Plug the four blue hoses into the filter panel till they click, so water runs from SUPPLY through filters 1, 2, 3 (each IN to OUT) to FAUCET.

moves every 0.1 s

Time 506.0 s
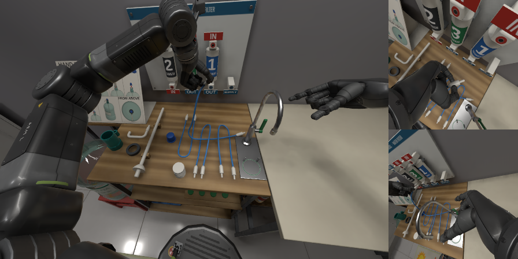C549 R568559317415552496513528595072t515488623i515606624m506544574r490540566l479539560e625524215 L506560354569573501560444443002t518466607i518444609m506455563r490458556l478458551e419539311 E518539

L499453491494498489500e505488499
L499453490495497489500e508489500
L500453490497496488500e508489500
L500454490497495488500e509488500
L500455489498495488500e508490500
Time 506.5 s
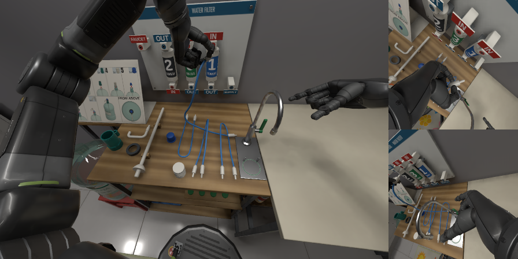C549 R568559317415552496513528595072t515488623i515606624m506544574r490540566l479539560e625524215 L507538351581559502552430451002t518466607i518444609m506455563r490458556l478458551e418532309 E518539

L500455489499495488500e507488499
L501454489500495488500
L501454489501495488500
L502454488502494489500
L502455488502494489500
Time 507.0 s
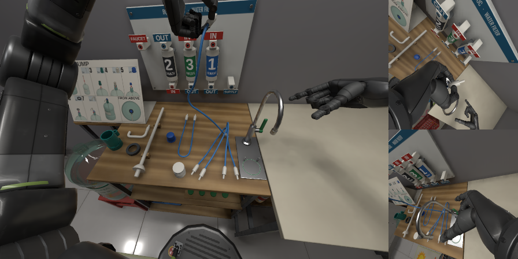C549 R568558317415552496513528595072t515488623i515606624m506544574r490540566l479539560e625524215 L508515346590543510543422454001t517466607i518444609m506455563r490458556l478458551e418525307 E518539

L503455488503494489500
L503459489503495490500
L503464490503495491500
L502470492503496493500
L502477493502497494500
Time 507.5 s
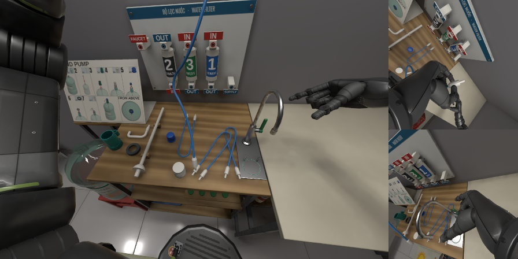C549 R568558317415552496513528595072t515488623i515606624m506544574r490540566l479539560e625524215 L510497343594530519535419453001t517466607i518444609m506455563r490458556l478458551e420518305 E518539

L501484494502498496500
L500491496
L499496498501499499500
L499498498
L499500498
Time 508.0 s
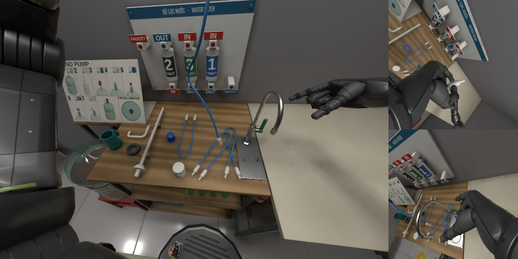C549 R568559317415552496513528595072t515488623i515606624m506544574r490540566l479539560e625524215 L511494342594527521534419453002t517466607i518444609m506455563r490458556l478458551e421516304 E518539

hold
hold
hold
hold
hold
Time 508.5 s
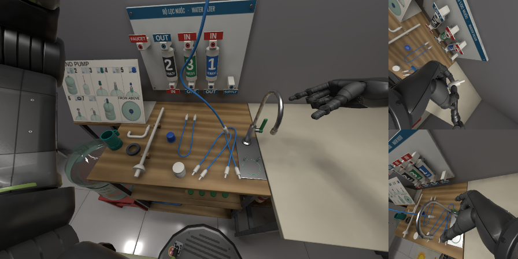C549 R568558317415552496513528595072t515488623i515606624m506544574r490540566l479539560e625524215 L511494342594527521534419453002t517466607i518443609m506455563r490458556l478458551e421516304 E518539

hold
hold
hold
hold
hold
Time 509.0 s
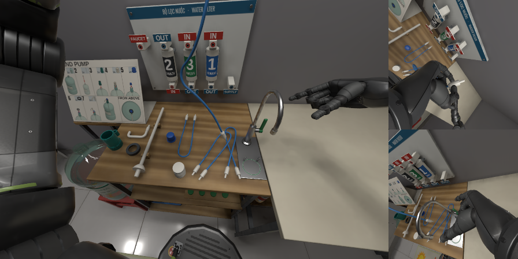C549 R568558317415552496513528595072t515488623i515606624m506544574r490540566l479539560e625524215 L511494342594527521534419453002t517466607i518443609m506455563r490458556l478458551e421516304 E518539

hold
hold
hold
hold
hold
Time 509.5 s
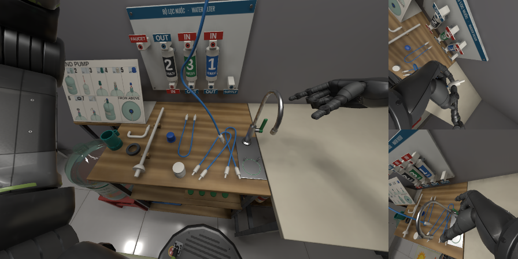C549 R568558317415552496513528595072t515488623i515606624m506544574r490540566l479539560e625524215 L511494342594527521534419453002t517466607i518443609m506455563r490458556l478458551e421516304 E518539

hold
hold
hold
hold
hold
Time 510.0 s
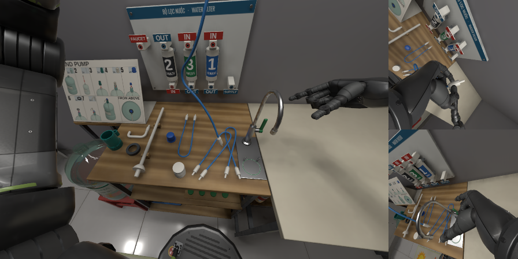C549 R568558317415552496513528595072t515488623i515606624m506544574r490540566l479539560e625524215 L511494342594527521534419453002t517466607i518443609m506455563r490458556l478458551e421516304 E518539

hold
hold
hold
hold
hold
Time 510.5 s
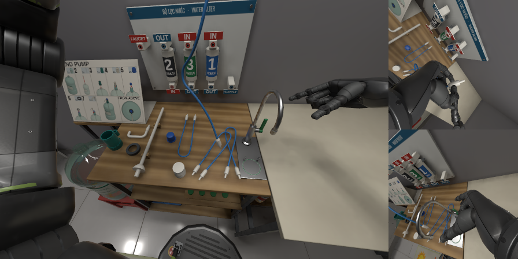C549 R568558317415552496513528595072t515488623i515606624m506544574r490540566l479539560e625524215 L511494342594527521534419453002t517466607i518443609m506455563r490458556l478458551e421516304 E518539

hold
hold
hold
hold
hold
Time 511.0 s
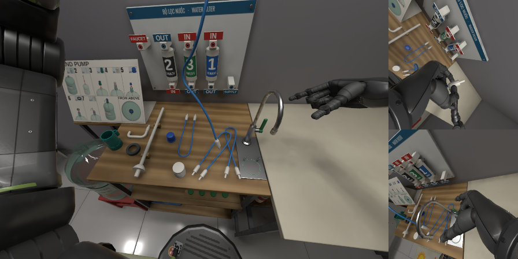C549 R568558317415552496513528595072t515488623i515606624m506544574r490540566l479539560e625524215 L511494342594527521534419453002t517466607i518443609m506455563r490458556l478458551e421516304 E518539

hold
hold
hold
hold
hold
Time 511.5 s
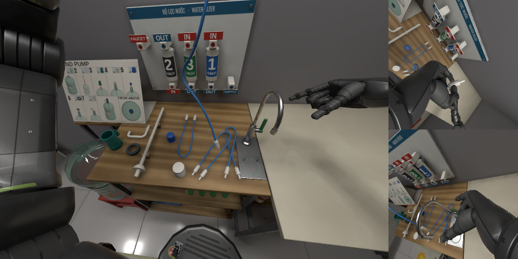C549 R568558317415552496513528595072t515488623i515606624m506544574r490540566l479539560e625524215 L511494342594527521534419453002t517466607i518443609m506455563r490458556l478458551e421516304 E518539

hold
hold
hold
hold
hold
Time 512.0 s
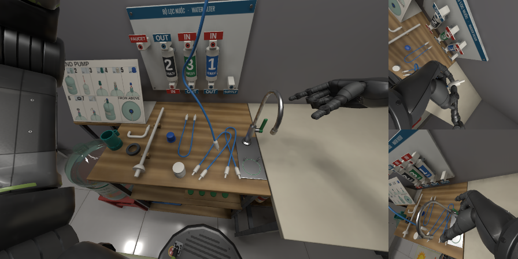C549 R568558317415552496513528595072t515488623i515606624m506544574r490540566l479539560e625524215 L511494342594527521534419453002t517466607i518443609m506455563r490458556l478458551e421516304 E518539

hold
hold
hold
hold
L499509498497501501500e505505504
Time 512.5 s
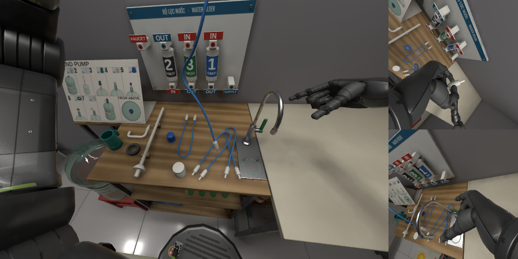C549 R568558317415552496513528595072t515488623i515606624m506544574r490540566l479539560e625524215 L511494342594527521534419453002t517466607i518443609m506455563r490458556l478458551e421516304 E518539

L499519499494501501500e504509506
L499531499490502502500e502516508
L499538500488502503500
L499546502486502504500
L500550504485501503500
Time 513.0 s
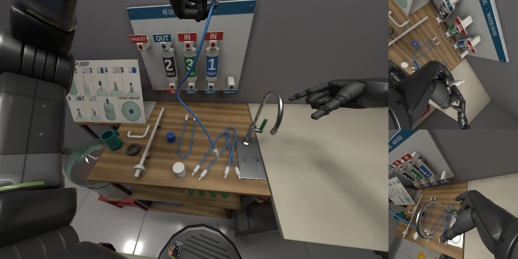C549 R568559318415552496513528595072t515488623i515606624m506544574r490540566l479539560e625524215 L511510343593534514536413466002t517466607i518443609m506455563r490458556l478458551e420522306 E518539

L500552509486499502500
R499500498 L501550514487497502500
L502547522489493501500
L504542528490491501500
L504536534492488501500e516514507
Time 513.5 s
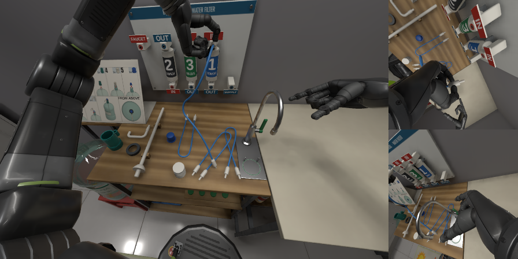C549 R568559317415552496513528595072t515488623i515606624m506544574r490540566l479539560e625524215 L512532353591538515540409487002t517466607i518443609m506455563r490458556l478458551e420533310 E518539

L504529535494486501500
L503519533496485501500
L503513528497485501500
L502507522498488501500
L501504516499491501500
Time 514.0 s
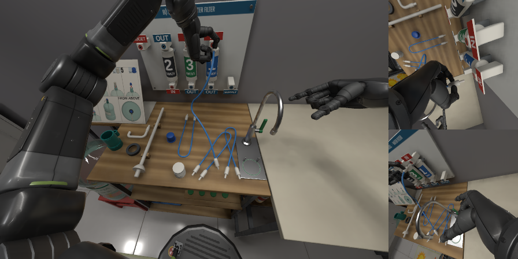C549 R568559317415552496513528595072t515488623i515606624m506544574r490540566l479539560e625524215 L514540368586541532543410501002t517466607i518443609m506455563r490458556l478458551e425534312 E518539

L500502508499495500500
L499501502500497500500
hold
hold
hold
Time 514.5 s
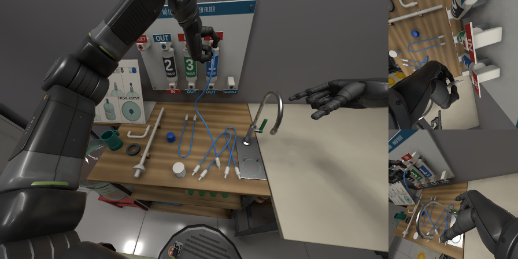C549 R568559317415552496513528595072t515488623i515606624m506544574r490540566l479539560e625524215 L514540370584541535543410503002t517466607i518443609m506455563r490458556l478458551e427534312 E518539

hold
Lt505477484
hold
hold
hold
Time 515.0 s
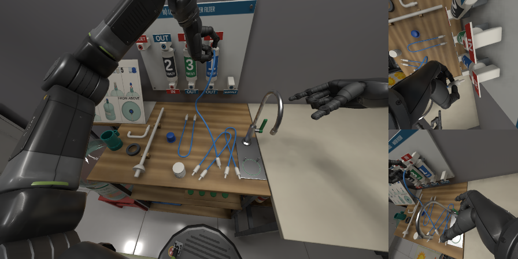C549 R568559317415552496513528595072t515488623i515606624m506544574r490540566l479539560e625524215 L514540370584541535543410503002t519466607i518444609m506455563r490458556l478458551e427534312 E518539

hold
Lt503479486i506523483
Lt502483489i505519487m500499499r500499499l500499499
Lt501487493i503516491
Lt501488493i503515491
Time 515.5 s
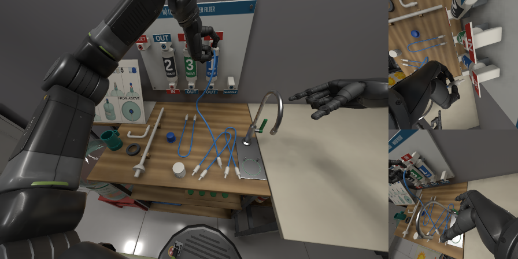C549 R568559317415552496513528595072t515488623i515606624m506544574r490540566l479539560e625524215 L514540370584541535543410503002t519466607i519443610m506454562r490457555l478458550e427534312 E518539

hold
hold
hold
hold
L499500501501501500500t502486492i503516490m500501501l500501500
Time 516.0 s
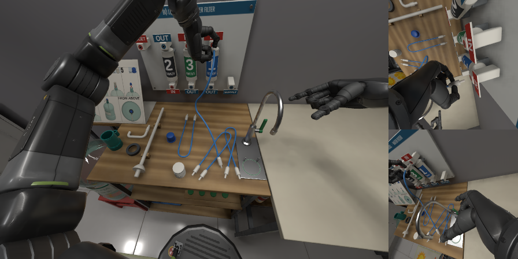C549 R568559317415552496513528595072t515488623i515606624m506544574r490540566l479539560e625524215 L514540370584541535543410503003t519467607i519444610m506454562r490457555l478458550e427534312 E518539

L499500505502502499500i503517489r500500501
L498500507503502499500
L498500507503502499500t502485491
L498500507
L499500506
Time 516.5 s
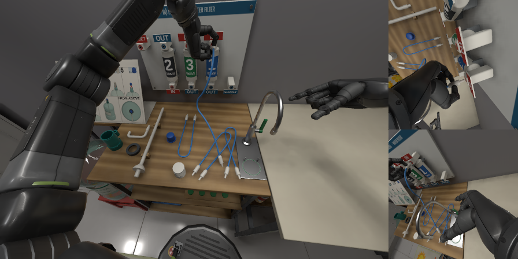C549 R568559317415552496513528595072t515488623i515606624m506544574r490540566l479539560e625524215 L513540374586539534542409498002t519467607i518444610m506455563r490457556l478458550e428534312 E518539

L499501506501500500500
L499501506
hold
L499501502t502483490i504519487
Lt503481488i505521485
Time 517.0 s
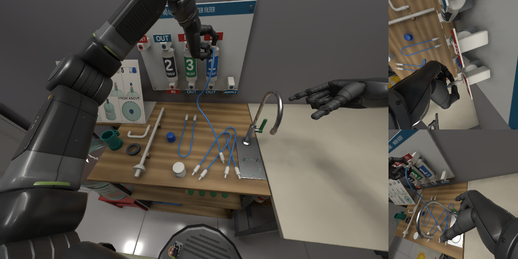C549 R568559318415552496513528595072t515488623i515606624m506544574r490540566l479539560e625524216 L514540376586539534542409498002t518466607i518444610m506455563r490457556l478458550e429534313 E518539

Lt503479487i506523483
Lt503477485i506524481
hold
hold
hold
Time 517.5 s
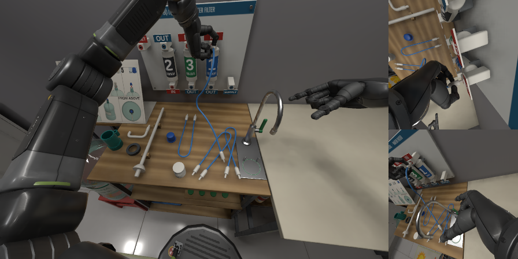C549 R568559318415552496513528595072t515488623i515606624m506544574r490540566l479539560e625524216 L514540376585539534542409498002t518466607i518444610m506455563r490457556l478458550e429534313 E518539

L499501502t503479487i505523484
L499501503t501490495i502511494
L499500502t500501500i500501500
L500500498i500499500
L500500493t501502500i500499500
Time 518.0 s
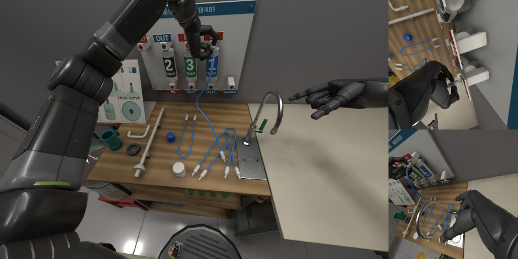C549 R568559318415552496513528595072t515488623i515606624m506544574r490540566l479539560e625524215 L514540376585539534542409498004t517468607i518441610m506455563r490457556l478458550e429534313 E518539

L501500489t501503500i500499499
L500501488t500504500i499497499
L500500490t499504500i499494498m500501505r500502503l501501503
Lt500501500m500502507r500501503l500501503
Lt500498500i500498499m500501507r500502507l501502506
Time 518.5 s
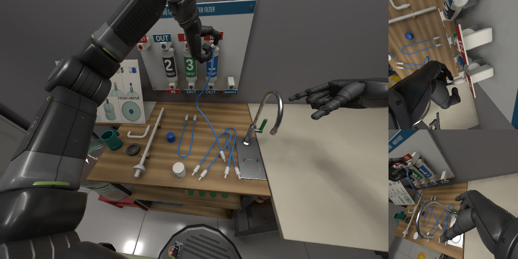C549 R568559317415552496513528595072t515488623i515606624m506544574r490540566l479539560e625524215 L514540373585539534542409498010t518472607i517435608m506457569r490458559l478460553e428535312 E518539

L499501498m500500506r500500504l500501503
Li500501500r500500504
Lr500500502l500500502
Lm500500502r500501503l501500504
Lt500496500i501505500
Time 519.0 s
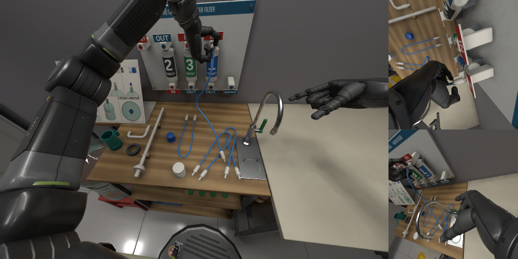C549 R568559317415552496513528595072t515488623i515606624m506544574r490540566l479539560e625524215 L514540373585539534542409498008t518469607i518436608m506457574r490459565l479461559e428535312 E518539

hold
Lt500496500i501506500
Li501506499
Lt500498499i500500499
Lt501498497i501505497m500499499l500500499
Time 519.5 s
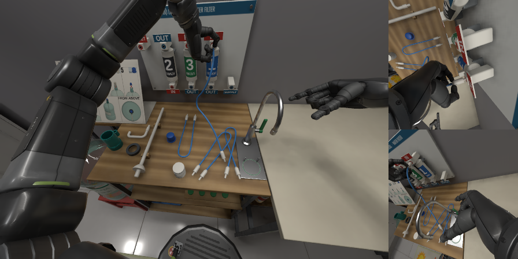C549 R568559317415552496513528595072t515488623i515606624m506544574r490540566l479539560e625524215 L514540373585539534542409498001t518465607i519441608m506457575r490460566l479461560e428535312 E518539

Lt501489493i502513492m500500497r500500498l500500498
Lt502482488i504520486r500500497l500500497
Lt503480487i505520486m500500497
Lt503479487i505521486m500500497r500500497l501499498
Lt502481488i504520487m500500497r500500497l501499498
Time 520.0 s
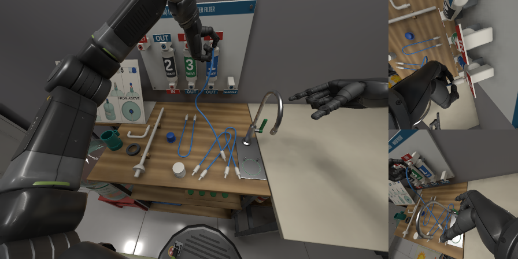C549 R568559317415552496513528595072t515488623i515606624m506544574r490540566l479539560e625524215 L514540373586539534542409498000t518465606i518443608m506457570r491460562l479460556e428535312 E518539

Lt502484491i504517490m500500497l501499498
L499501500t501488493i503513492m500500497r500500497l500500498
L499501502t501489494i502512493m500500497l500500498
L499501506500499500500t501488493i503513492m500500497r499499497l500500498
L498500509501498499500t501486492i501516491m500500497l500500498
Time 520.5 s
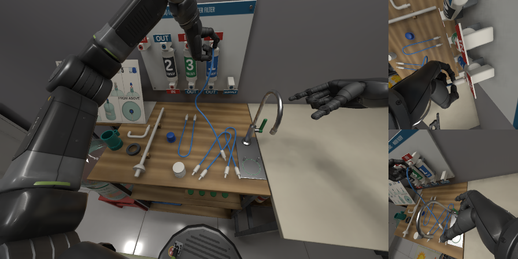C549 R568559318415552496513528595072t515488623i515606624m506544574r490540566l479539560e625524216 L514541374585539534543410498000t516464606i520443608m506457565r490459558l479459553e428535313 E518539

L498498511t502484490i499517489m500499498l500499498
L498500512t504482489i503519488r500499499
L498500512t505480487i504521486m500499499l500499499
L499500510t505478486i504523484r500499499
Lr500499499
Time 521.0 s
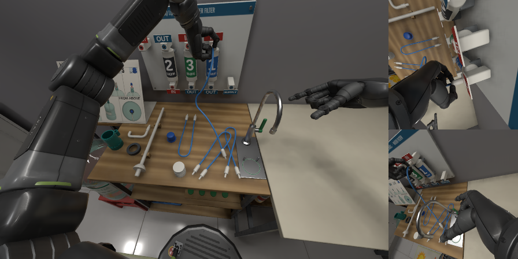C549 R568559318415552496513528595072t515488623i515606624m506544574r490540566l479539560e625524217 L515540377585539535542409498000t515463606i519443608m506455563r490458556l478458551e430535314 E518539

Lr500499499
hold
hold
hold
hold
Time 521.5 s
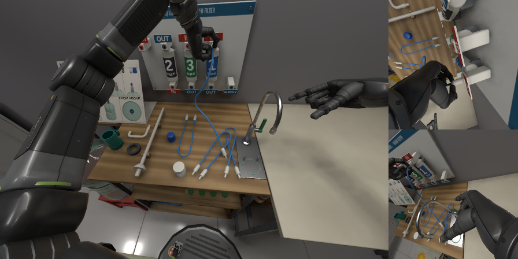C549 R569559318415552496513528595072t515488623i515606624m506544574r490540566l479539560e625524217 L515540377585539535542409498000t514463606i519443608m506455563r490457556l478458551e430535314 E518539

hold
L498500504t506479486i505522485
L498500501500501500500t505487493i503514491m500500503r500501502l500501501
L499500499t503500498i500500497m500502507r500501503l501502505
L499500497t502508500i499490500m500501507r500501506l501503506
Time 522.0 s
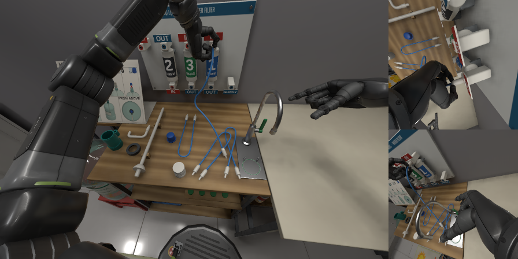C549 R568559318415552496513528595072t515488623i515606624m506544574r490540566l479539560e625524216 L515540376585539535542409498000t516465605i519442606m506457568r490458558l479460554e429535313 E518539

L498500497500501500500t502510502i498488501r500501505l501502506
L496499496t502511502i499489501m500500502
L492497494t501504501i500497501m500500504r500500502
L486495492501501500500r500500502l500500501e500498500
L477493488502506502500i500502500r500500502
